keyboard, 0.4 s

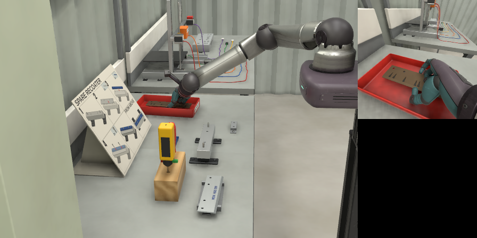R -65 728 1874, -53 83 19, 23 -8 97, 29, tips 17 18 107, 16 79 109, 6 46 63, -10 43 56, -22 42 51. Base. Camera 752, -1 39 92, 100 3 0

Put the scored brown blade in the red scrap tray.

> d1 f10 x15
